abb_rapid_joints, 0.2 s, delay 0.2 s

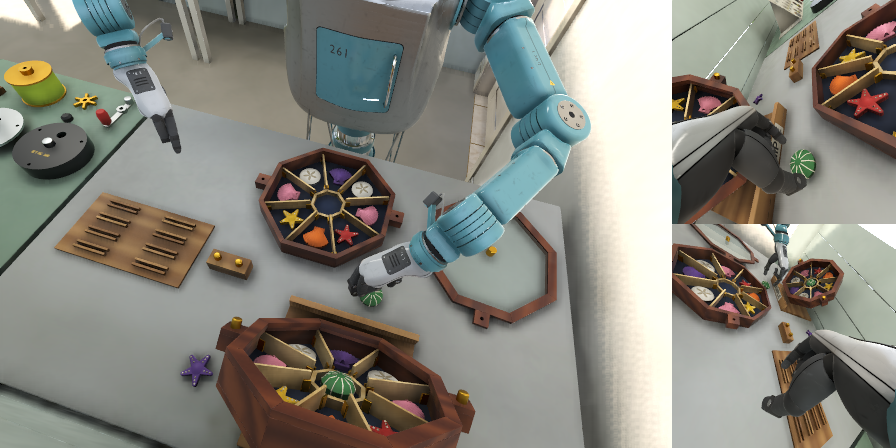R joints 130 79 -123 117 100 -48 -12, 466 -306 132, 0 0 -100, 71 71 0, 33, tips 15 13 125, 15 80 125, 6 43 74. L joints 81 34 -72 70 90 -58 -30, 628 160 52, 0 0 -100, -53 85 0, 36, tips 15 -12 124, 15 -81 125, 6 -44 74. Torso joints 249. Base. Camera 886 115 629, -54 -8 -84, -26 96 7
T_ROB_R: MoveAbsJ [129.8,78.8,-122.9,117.0,100.2,-47.7,-11.5], vmax, fine, tool0;
T_ROB_R: g_MoveTo 33.2;
T_ROB_R: Set_thumb [15.1,13.3,124.5];
T_ROB_R: Set_index [14.9,79.7,125.2];
T_ROB_R: Set_middle [6.1,43.3,74.2];
T_ROB_L: MoveAbsJ [81.2,34.0,-71.7,69.8,90.3,-58.2,-30.0], vmax, fine, tool0;
T_ROB_L: g_MoveTo 35.6;
T_ROB_L: Set_thumb [14.7,-11.9,124.2];
T_ROB_L: Set_index [14.7,-81.4,125.3];
T_ROB_L: Set_middle [6.2,-43.6,73.8];
Set_torso [248.5];
Set_base [0.0,0.0,0.0];

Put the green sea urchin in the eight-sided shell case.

T_ROB_R: g_MoveTo 33.0;
T_ROB_R: Set_thumb [15.0,13.6,124.5];
T_ROB_R: Set_index [15.0,79.0,125.2];
T_ROB_R: Set_middle [6.1,43.4,74.3];
T_ROB_L: MoveAbsJ [78.1,33.1,-71.7,67.9,89.6,-55.6,-32.2], vmax, fine, tool0;
T_ROB_L: g_MoveTo 35.8;
T_ROB_L: Set_thumb [14.7,-11.7,124.2];
T_ROB_L: Set_index [14.8,-80.8,125.3];
T_ROB_L: Set_middle [6.2,-43.7,73.3];
